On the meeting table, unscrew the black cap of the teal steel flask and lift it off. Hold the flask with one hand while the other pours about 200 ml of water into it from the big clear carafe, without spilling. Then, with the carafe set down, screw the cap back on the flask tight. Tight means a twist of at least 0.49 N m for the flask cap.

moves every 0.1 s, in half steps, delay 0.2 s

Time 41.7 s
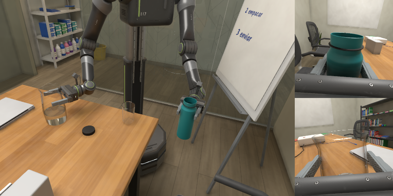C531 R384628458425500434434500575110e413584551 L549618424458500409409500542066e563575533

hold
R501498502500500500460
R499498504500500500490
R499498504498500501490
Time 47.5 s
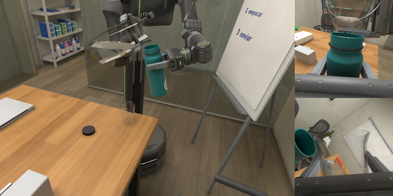C531 R488537423504501400453412498099e466592523 L503563429403524494494501600066e557543506

R503498501498498505500
R502502499496496508500
R501502502
R501498504498500507500
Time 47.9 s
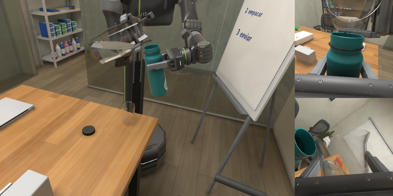C531 R488537423505500400453412498099e465592523 L503563429403524494494501600066e557543506

R504496505499500509500
R504496507499500511500
R504496505500500513500
R504494505498500513500
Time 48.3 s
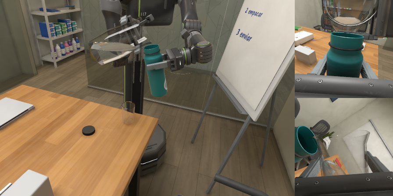C531 R488539423506499400456410498099e464592523 L503563429403524494494501600066e557543506

R506492504496500514500
R506492504499500515500
R506492504499500515500
R504490507499500515500
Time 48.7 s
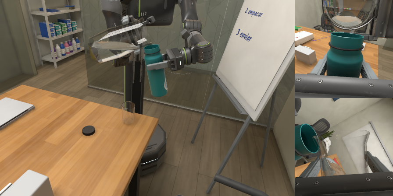C531 R489539423506499400464407498099e465592524 L503563429403524494494501600066e557543506

R504490507498500513500
R504488505498500511500
R503490503499500511500
R502492506499500509500
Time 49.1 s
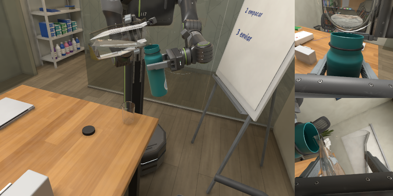C531 R490538423506500400471404498099e467592524 L503563429403524494494501600066e557543506

R502492506498500507500
R502492506498500507500
hold
R502494506499500504500
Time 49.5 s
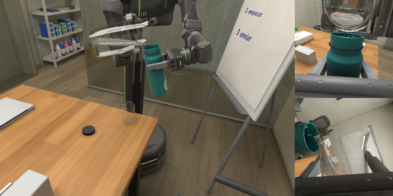C531 R490537423506500400475403499099e467592523 L503563429403524494494501600066e557543506

hold
R501494504498500507500
R501492504
hold
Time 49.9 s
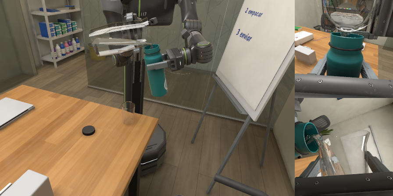C531 R490537423506500400476403499099e467592523 L503563429403524494494501600066e557543506

R502492506499500504500
hold
R504494505498500507500
R504494505
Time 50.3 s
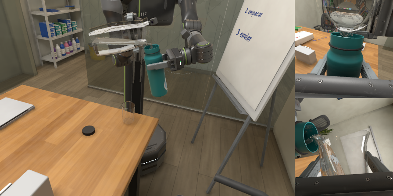C531 R490537423506500400477403499099e468591522 L503563429403524494494501600066e557543506

R502494506
R502492506499500504500
hold
R502494506498500507500
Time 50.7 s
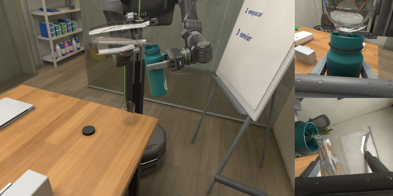C531 R490536423505500400479402499099e468591522 L503563429403524494494501600066e557543506

R502494506
hold
R501492504499500504500
hold
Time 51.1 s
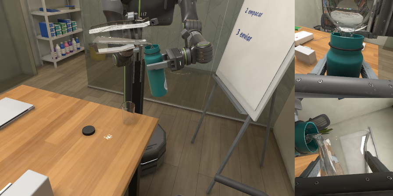C531 R490536423505500400481402499099e468591523 L503563429403524494494501600066e557543506

hold
R502494506498500505500
R502492506498500507500
hold
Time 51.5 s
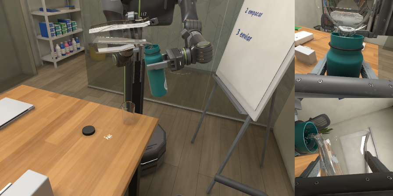C531 R490536423505500400481402499099e468591522 L503563429403524494494501600066e557543506

R504492505
R504494505499500504500
R502494506498500507500
hold
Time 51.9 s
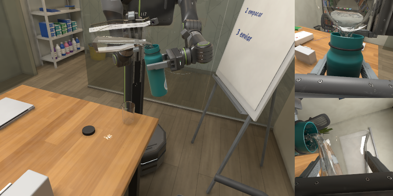C531 R491536423505500400483401499099e469591522 L503563429403524494494501600066e557543506

R502494506
R502494506499500504500
hold
R502492506499498504500
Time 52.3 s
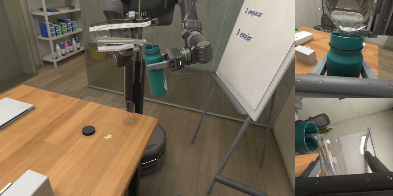C531 R491536423505500400484401499099e469591522 L503563429403524494494501600066e557543506

hold
R501492504498500507500
hold
R504494505
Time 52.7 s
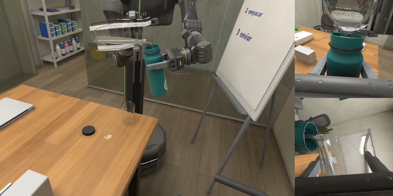C531 R491535423506500400486401499099e469591521 L503563429403524494494501600066e557543506

R504494505499500504500
R502494506
R502494506499500504500
hold
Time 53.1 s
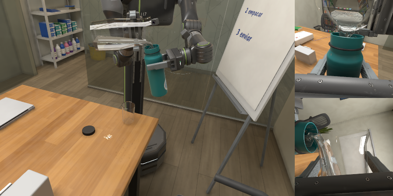C531 R491535423506500400487401499099e469591521 L503563429403524494494501600066e557543506

R502494506498500505500
R502494506498500507500
hold
hold
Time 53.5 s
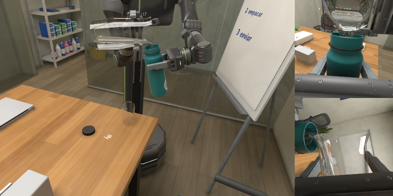C531 R491535423506500400488401500099e470591521 L503563429403524494494501600066e557543506

hold
hold
R499498504499500496500
R498500505499500492500
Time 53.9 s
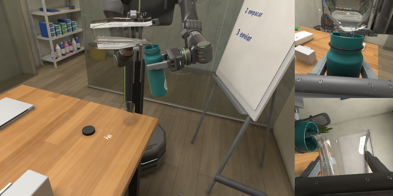C531 R491535423506500400489401499099e470591521 L503563429403524494494501600066e557543506

R496502506499500492500
R498500505499500492500
R499498504
R499496504498500501500
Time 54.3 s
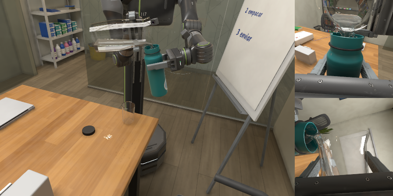C531 R490536423506500400483401499099e468591522 L503563429403524494494501600067e557543506

L503494509
R502496506
hold
hold
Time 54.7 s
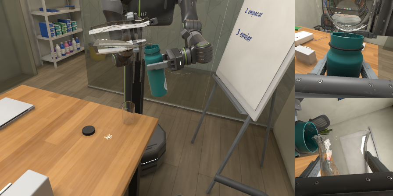C531 R490536423506499400479402499099e468591522 L503563429403524494494501600067e557544506

R501496504501500502500
R499496504500500500500
R499494504499500498500
R500492506498500494500
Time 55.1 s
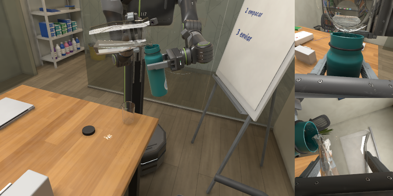C531 R490536423506500400479402499099e468591522 L503563429403524494494501600067e557544506

R498494507497500492500
R498496505499500490500
R498496505501500489500
R498498505499500492500
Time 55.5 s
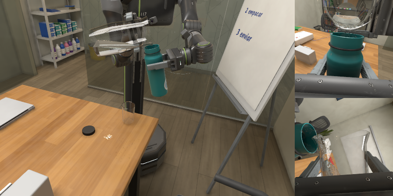C531 R490536423506499400472404499099e466592522 L503563429403524494494501600067e557544506

R499496504499500496500
hold
hold
hold
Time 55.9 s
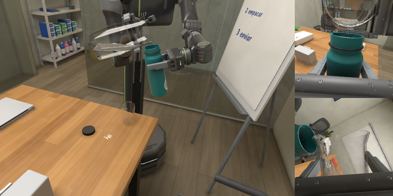C531 R489537423506500400465406498099e466592522 L503563429403524494494501600067e557544506

hold
R493492504497502499500
R483488506496504493500
R471492508496508489500
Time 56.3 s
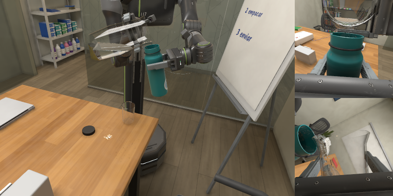C531 R489537423506500400465407498099e465592522 L503563429403524494494501600067e557544506

R459498510494510483500
R448510514492512477500
R437522520493514473500
R434530523492516471500
